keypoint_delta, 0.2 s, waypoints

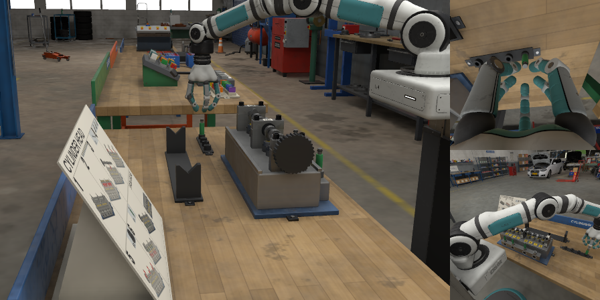R -75 344 1838, 0 100 0, 81 0 59, 34, tips 0 -25 147, 24 -8 147, 15 20 147, -15 20 146, -24 -8 147. Base. Camera 466, 0 26 96, 100 -1 0

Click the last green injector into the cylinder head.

R499510501494500499502500505t500500500i500500500m500500500r500500500l500500500 B500500500
